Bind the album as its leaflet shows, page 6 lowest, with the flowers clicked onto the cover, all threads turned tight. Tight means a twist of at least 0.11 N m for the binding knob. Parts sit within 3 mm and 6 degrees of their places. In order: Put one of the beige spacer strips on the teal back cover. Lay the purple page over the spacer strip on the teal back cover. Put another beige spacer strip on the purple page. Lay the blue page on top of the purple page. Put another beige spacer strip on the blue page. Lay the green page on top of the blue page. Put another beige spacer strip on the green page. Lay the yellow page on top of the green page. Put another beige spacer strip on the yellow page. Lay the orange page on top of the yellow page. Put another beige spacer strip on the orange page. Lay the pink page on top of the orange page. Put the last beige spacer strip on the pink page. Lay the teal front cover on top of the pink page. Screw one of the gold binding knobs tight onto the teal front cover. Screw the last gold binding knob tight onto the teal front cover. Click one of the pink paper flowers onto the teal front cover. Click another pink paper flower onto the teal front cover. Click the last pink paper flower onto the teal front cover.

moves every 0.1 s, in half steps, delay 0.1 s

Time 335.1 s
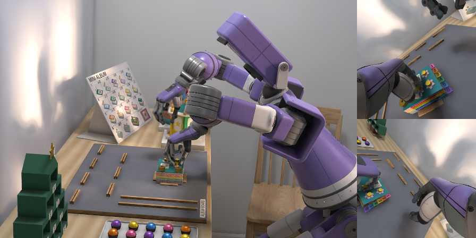C517 R500651739500600500407500463022t515528624i523565626m506565625r490540566e553614817 L510676698493600495600507500007t514465624i524445626m506440626r490457557e525604630

L501520498500500500500i499504499
L501522498t502491498i499505498m500507497
Lr500500499e496502505
L498518499
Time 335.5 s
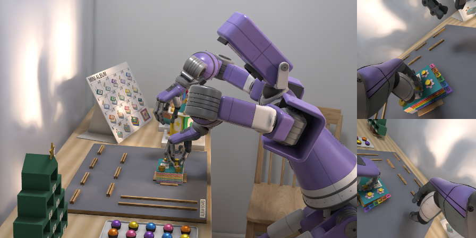C517 R501651739500600500407500463022t515528624i523565626m506565625r490540566e553614817 L510676698492600495600508500007t514465623i524445626m506440626r490457557e525604630

L498512499
L499506498
L499500498
L500496500
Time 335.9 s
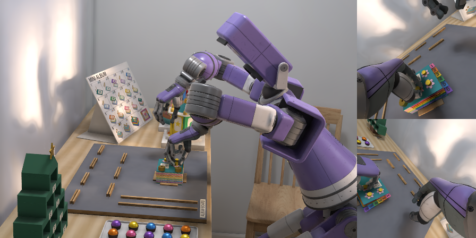C517 R500651739500600500407500463022t515528624i523565626m506565625r490540566e553614817 L510676698493600495600507500007t514465624i524445626m506440626r490457556e525603630

hold
Lt501494499i499504499m500505498
Lr500500501
Lt501494498
